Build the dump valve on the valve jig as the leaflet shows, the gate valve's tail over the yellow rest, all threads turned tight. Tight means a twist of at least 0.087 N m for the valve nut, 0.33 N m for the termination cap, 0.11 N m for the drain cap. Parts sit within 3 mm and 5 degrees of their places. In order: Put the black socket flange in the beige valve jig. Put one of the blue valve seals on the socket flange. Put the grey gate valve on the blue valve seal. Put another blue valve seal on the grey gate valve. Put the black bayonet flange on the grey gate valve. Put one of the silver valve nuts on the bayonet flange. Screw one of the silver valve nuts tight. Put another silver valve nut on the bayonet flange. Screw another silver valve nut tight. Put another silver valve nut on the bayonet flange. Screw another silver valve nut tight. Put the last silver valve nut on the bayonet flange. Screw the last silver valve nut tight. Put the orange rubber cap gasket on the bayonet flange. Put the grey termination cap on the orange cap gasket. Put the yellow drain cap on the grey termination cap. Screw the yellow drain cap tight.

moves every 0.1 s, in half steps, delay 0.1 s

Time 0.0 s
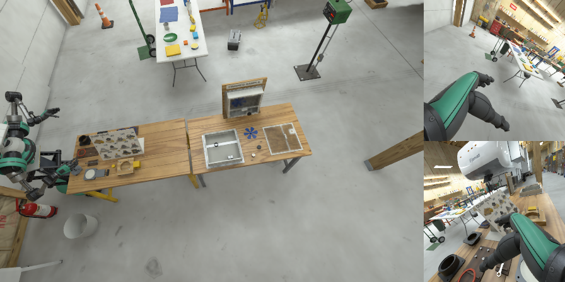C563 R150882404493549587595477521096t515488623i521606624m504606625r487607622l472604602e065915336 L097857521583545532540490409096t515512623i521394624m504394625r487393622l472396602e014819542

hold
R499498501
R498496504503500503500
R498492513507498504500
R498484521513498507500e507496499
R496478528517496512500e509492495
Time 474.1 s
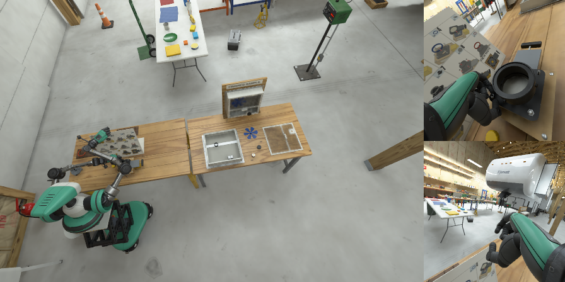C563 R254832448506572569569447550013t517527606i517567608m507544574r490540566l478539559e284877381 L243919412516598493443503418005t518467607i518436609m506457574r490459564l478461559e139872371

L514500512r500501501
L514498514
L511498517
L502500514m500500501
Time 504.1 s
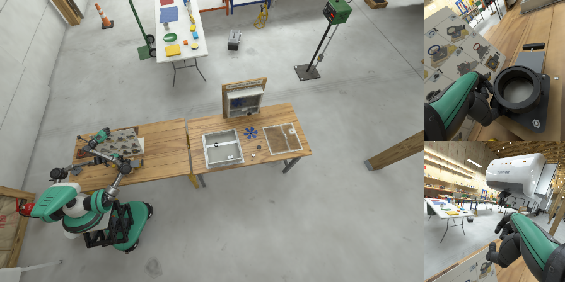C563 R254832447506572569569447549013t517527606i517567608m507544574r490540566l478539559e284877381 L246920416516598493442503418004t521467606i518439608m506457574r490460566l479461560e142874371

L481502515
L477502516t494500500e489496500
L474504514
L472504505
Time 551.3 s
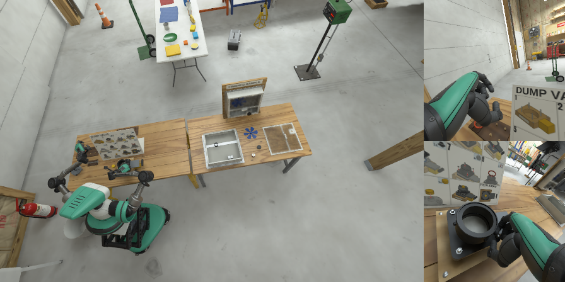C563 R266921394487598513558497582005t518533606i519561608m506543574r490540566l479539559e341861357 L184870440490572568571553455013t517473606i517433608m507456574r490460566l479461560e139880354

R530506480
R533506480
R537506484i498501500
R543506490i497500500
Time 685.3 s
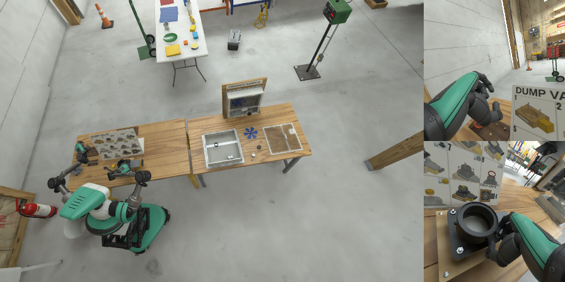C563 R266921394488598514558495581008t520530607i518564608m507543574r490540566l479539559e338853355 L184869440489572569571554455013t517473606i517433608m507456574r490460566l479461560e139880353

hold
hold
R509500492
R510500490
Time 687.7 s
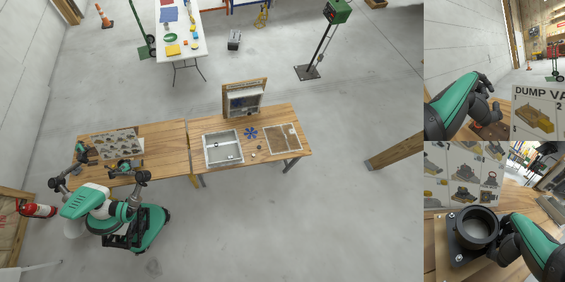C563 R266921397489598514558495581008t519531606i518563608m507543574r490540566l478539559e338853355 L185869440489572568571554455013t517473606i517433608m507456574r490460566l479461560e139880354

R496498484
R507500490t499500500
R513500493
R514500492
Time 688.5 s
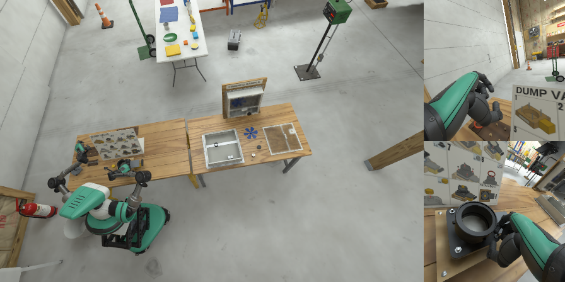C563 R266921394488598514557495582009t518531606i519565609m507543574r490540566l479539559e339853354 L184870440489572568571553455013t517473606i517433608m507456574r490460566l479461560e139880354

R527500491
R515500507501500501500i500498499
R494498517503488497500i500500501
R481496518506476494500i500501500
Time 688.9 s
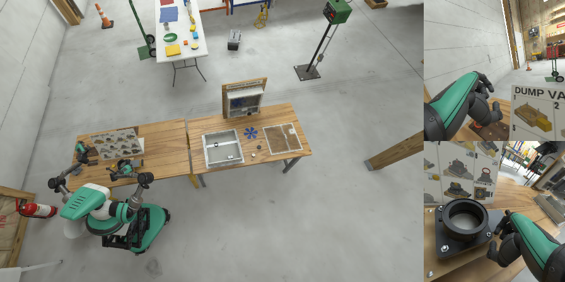C563 R271921393488598514558495582007t518531606i518562607m507543574r490540566l479539559e343853352 L185869439489572569571554455013t517473606i517433608m507456574r490460566l479461560e140880354

R484496510506472497500e507498493
R496498501503476500500e520498486
R501498499501486501500
hold
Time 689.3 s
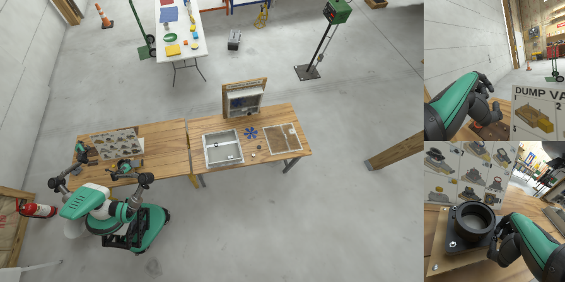C563 R268921395488598515542492590008t518531606i518563607m507543574r490540566l479539559e345853351 L185869440489572569571554455013t517473606i517433608m507456574r490460566l479461560e139880354

hold
hold
hold
R501500499
hold
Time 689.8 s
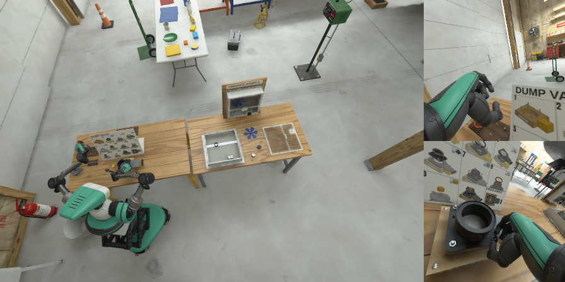C563 R268921395487598515541492591008t518531606i518563607m507543574r490540566l479539559e346853351 L185869440489572569571554455013t517473606i517433608m507456574r490460566l479461560e139880354

hold
R499502501500510500500
R500504503499518499500
hold
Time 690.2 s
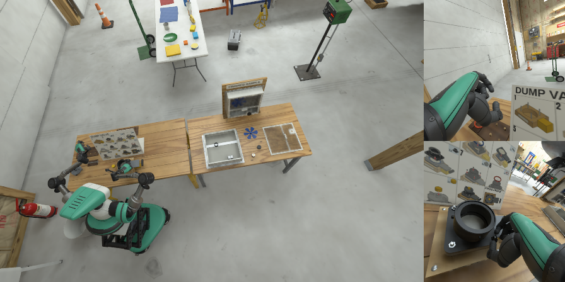C563 R268921395488598515545492589008t518531606i518563607m507543574r490540566l479539559e345853351 L185869440489572569571554455013t517473606i517433608m507456574r490460566l479461560e139880354

hold
hold
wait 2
Rt500505500i500496500
hold
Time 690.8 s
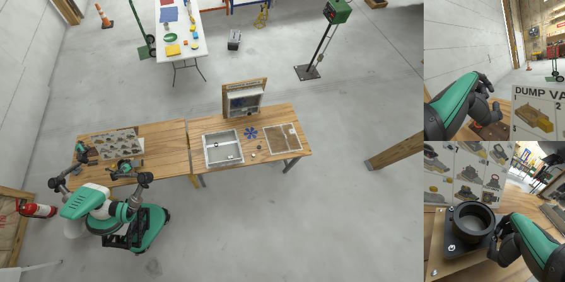C563 R268921395489598515548492587008t518531606i518564607m507543574r490540566l478539559e343853352 L185869440489572569571554455013t517473606i517433608m507456574r490460566l479461560e139880354

Ri500495500
Ri501495500
Rt500497500i501495500
Rt500496500i501495500
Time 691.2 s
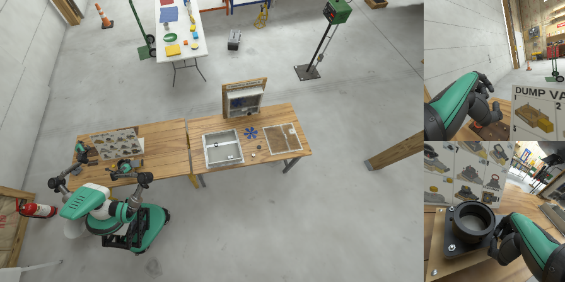C563 R268921395489598515548492587000t518535606i519557608m507543574r490540566l479539559e343853352 L185869440489572569571554455013t517473606i517433608m507456574r490460566l479461560e139880354

Ri500498500
Rt500504498i500497498r500500499
Rm500500498r500500498l500501498
hold
Rt501504499i501496498m500500497r500500498
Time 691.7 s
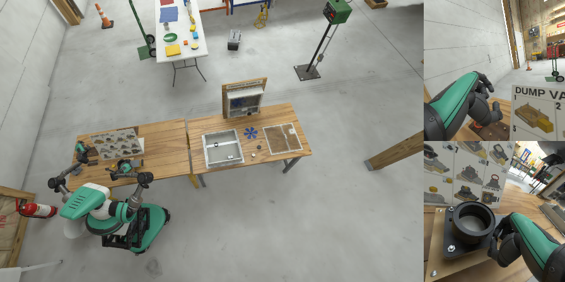C563 R269921395489598515548492587000t518535606i519556608m507543572r490540564l478540558e343853352 L185869440489572569571554455013t517473606i517433608m507456574r490460566l479461560e139880354

Ri501495498r500501498l501500498
Rt500505498i501494497m500500498
Rt500506498i501493497m500500498r500501498
Rt500507497i501493496
Rt501507497i502492496m500501498l500501499
hold
Rt501508496i502491495r500500498l500501499
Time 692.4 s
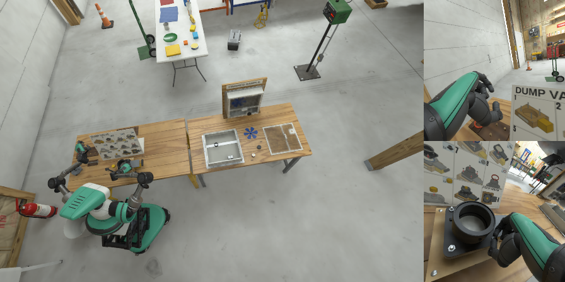C563 R269921395489598515548492587000t518535606i519556608m507544569r490541561l479540556e343853352 L185869440489572569571554455013t517473606i517433608m507456574r490460566l479461560e139880354

hold
Rt501510495i501490494m500500499l500500499
hold
Rt501511494i501489493m500500498r500501499l500500499
hold
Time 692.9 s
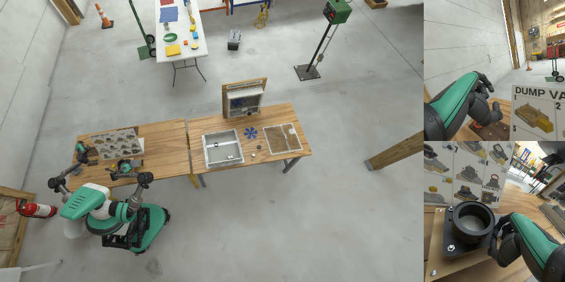C563 R269921395489598515548492587000t518535606i521556608m507544567r490541560l478540554e343853352 L185869440489572569571554455013t517473606i517433608m507456574r490460566l479461560e139880354

Rt501512493i501488492r500501499l500500499
hold
Rt502514493i503487492m500500499r500500499l500501499
hold
R499500499501506499500t502515492i503486491m500500498r500500498l500501499
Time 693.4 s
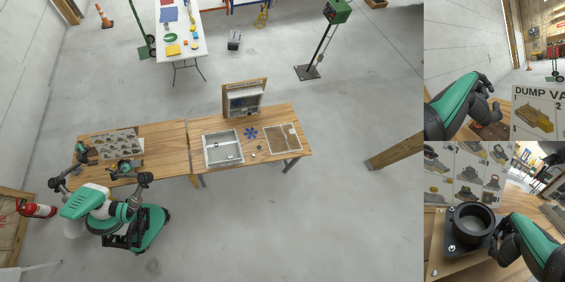C563 R268921395489598515548492587000t517535606i519556608m507544566r490542558l478541553e343853352 L185869440489572569571554455013t517473606i517433608m507456574r490460566l479461560e139880354

R499502499501518499500
R499502499500526500500t503516491i504484490
R500502497500528500500
R500502497500528500500t504516490i504484489m500501499r499501499l501500499
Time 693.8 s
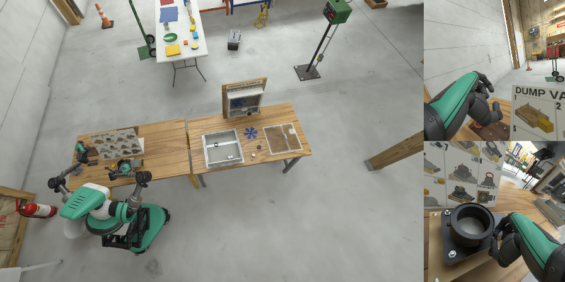C563 R268921395492598517561491579000t516535606i519556608m507544564r490542557l478542552e338853355 L185869440489572569571554455013t517473606i517433608m507456574r490460566l479461560e139880354

R500502497500530500500e466494513
R499502496500530500500
R499502496500530500500
R499502496500524500500
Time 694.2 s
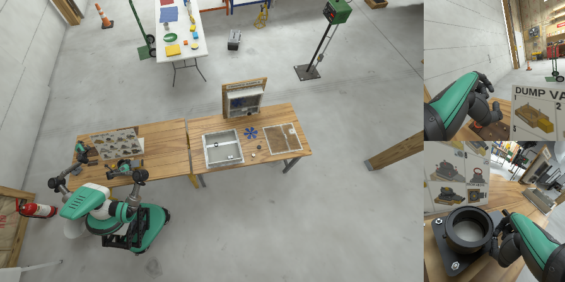C563 R269921395495598519574491566000t515535606i518556608m507545563r490543556l478542551e333852357 L185869440489572569571554455013t517473606i517433608m507456574r490460566l479461560e139880354

R499502496500514500500
hold
hold
R500498497500500500500
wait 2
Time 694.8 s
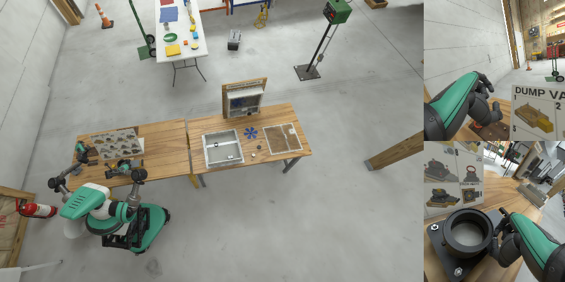C563 R269921395496598519579491561000t515535606i518556609m507545563r490543556l478542551e330852358 L185869440489572569571554455013t517473606i517433608m507456574r490460566l479461560e139880354

hold
R500498497500500500500
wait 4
R500500497t504509496i502491495
R500500497500502500500t501500500i500499500
R500502497t500499500i500501500
R500502497t500498500i500502500
Rt499497501i499503500
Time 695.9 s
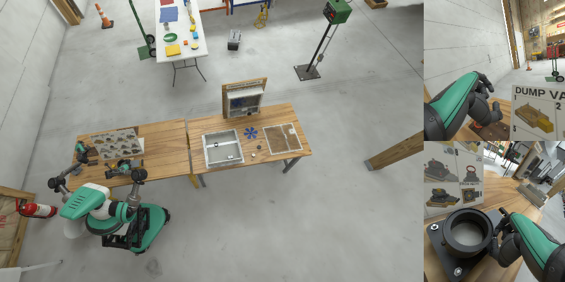C563 R269921395496598519579491560001t515535606i518556609m507545563r490543556l478542551e330852358 L185869440489572569571554455013t517473606i517433608m507456574r490460566l479461560e139880354

Rt499496500i499503500
Rt501495500i499506499m500499504r500499503l501499503
Rt502497500m500500506r500498506l501498505
Rt503499500i500503499m500500506r500497507l501498506
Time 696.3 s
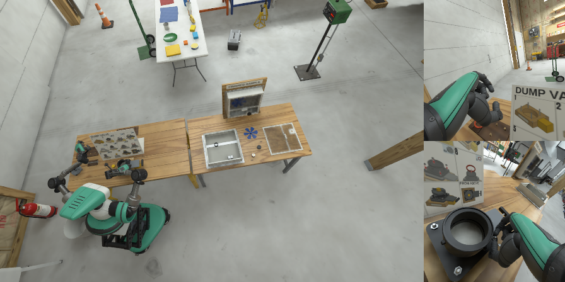C563 R269921395496598519580491560007t515531606i518560609m507545564r490543557l478541552e330853358 L185869440489572569571554455013t517473606i517433608m507456574r490460566l479461560e139880354

Rm500500506r500499505
Rt501501500m499499505r500500504l501499503
Rm499499504l501500502
Rr500500502
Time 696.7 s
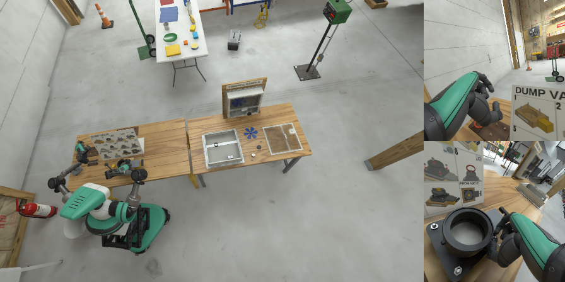C563 R269921395496598519580491560009t517530606i518563608m507544572r490540564l478539558e330853358 L185869440489572569571554455013t517473606i517433608m507456574r490460566l479461560e139880354

hold
Rm500500501
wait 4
R499498499500494500500
R499496496500484500500
R500496497500462500500
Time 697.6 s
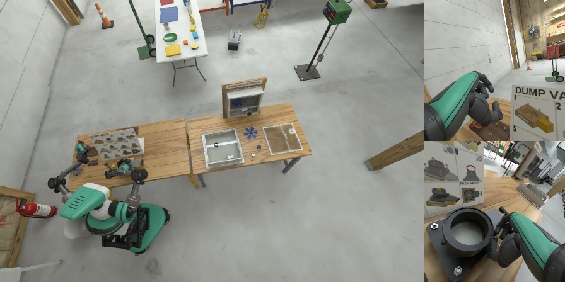C563 R268921395496598519578491562008t517531606i518563608m506544574r490540566l479539559e331852358 L185869440489572569571554455013t517473606i517433608m507456574r490460566l479461560e139880354

R501496499500442500500
R503496500500442500500e562504469
R503498500501456501500
R500498500501474501500
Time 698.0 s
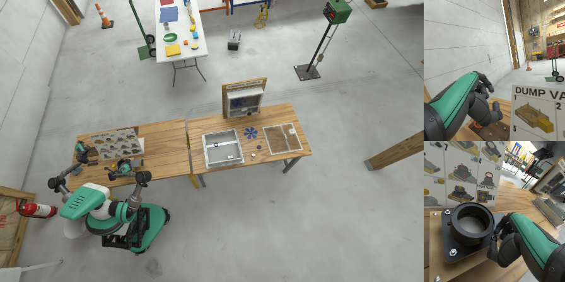C563 R268921394490598516551491586008t517531606i518563608m506544574r490540566l479539559e343853352 L185869440489572569571554455013t517473606i517433608m507456574r490460566l479461560e139880354

hold
hold
hold
R500494500t500497500i499503500
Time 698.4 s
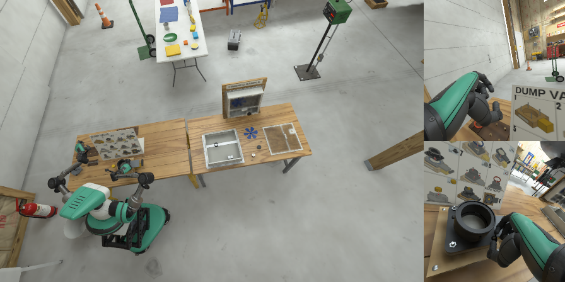C563 R268920394488598515544491589008t517531606i518563608m506544574r490540566l479539559e344854352 L185869440489572569571554455013t517473606i517433608m507456574r490460566l479461560e139880354

R500486500t500496500
R500476500
R503472500i500501500
R516470502497500500500
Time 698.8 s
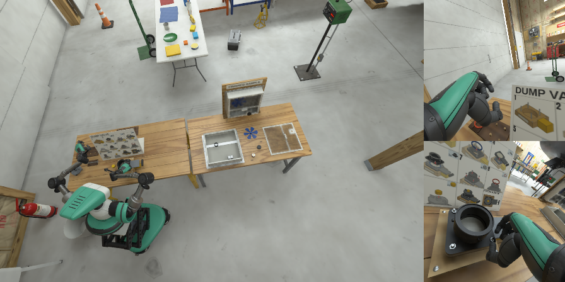C563 R268917395488598516544491589013t517527606i517566608m506544574r490540566l479539559e345853351 L185869440489572569571554455013t517473606i517433608m507456574r490460566l479461560e139880354

R530470505496500501500
R545470510494500503500e543500464
R556472510493498504500e551504455
R559472510493498504500
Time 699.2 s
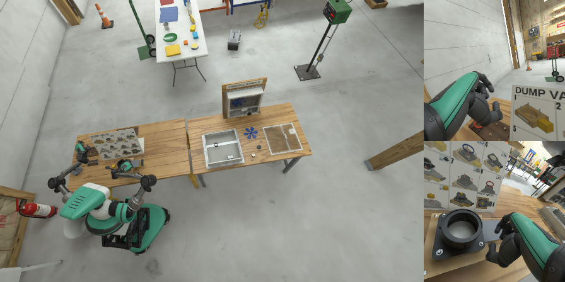C563 R277910396486598512544495590013t518527606i517566608m506544574r490540566l479539559e354853343 L185869440489572569571554455013t517473606i517433608m507456574r490460566l479461560e139880354

R556474510494498503500
R544478508494500503500
R532484505496500501500
hold
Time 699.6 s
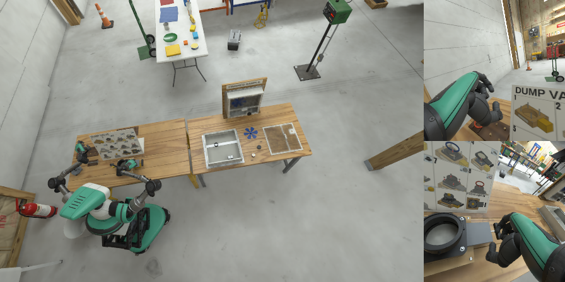C563 R285906397484598508543500590013t518527606i517566608m506544574r490540566l479539559e360855337 L185869440489572569571554455013t517473606i517433608m507456574r490460566l479461560e139880354

R506496500
hold
hold
R494496514500498500500t500502500i500497500
R488494531500494500500i500498499
